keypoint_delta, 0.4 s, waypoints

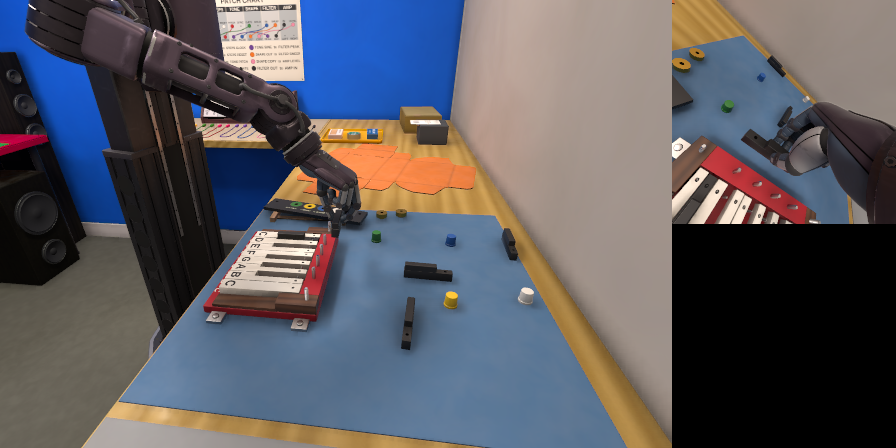R -1 271 562, 0 100 -1, 99 0 -16, 7, tips 12 28 104, 20 48 106, 5 48 105, -8 34 50, -17 33 45. Base. Camera 374, -1 46 89, 100 2 0

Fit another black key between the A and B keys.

R468496476510500510489500493t502514495i498491497m500494497r499500498l500501498
